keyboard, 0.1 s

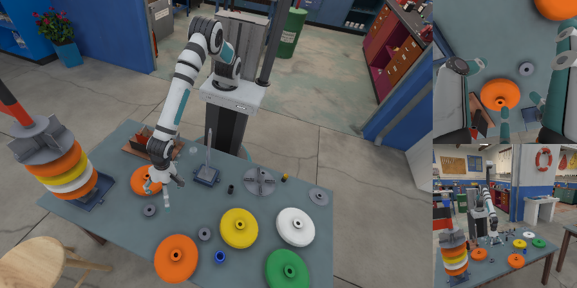R -161 765 442, -6 100 0, -100 -6 2, 105, tips 0 -61 147, 112 -36 129, 35 48 147, -35 49 147, -112 -37 130. Base. Camera 913, 6 74 67, 100 -8 0

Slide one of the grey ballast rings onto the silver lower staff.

> a7 f17 s10 q1 z5
